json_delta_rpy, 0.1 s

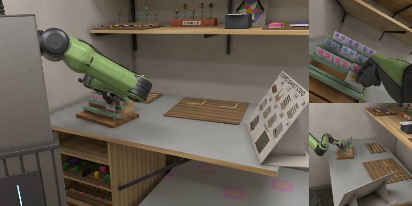R 403 -423 111, 29 -12 -95, 46 -85 25, 0, tips 21 45 123, 21 57 126, 6 34 78, -10 33 67. Base. Camera -1046 -102 559, 89 -34 -30, -37 -93 -3

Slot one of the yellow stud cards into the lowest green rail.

{"arm": {"position": {"x": 0.2, "y": 1.0, "z": 7.2}, "rotation": {"roll": -1.4, "pitch": 1.2, "yaw": -0.5}}}
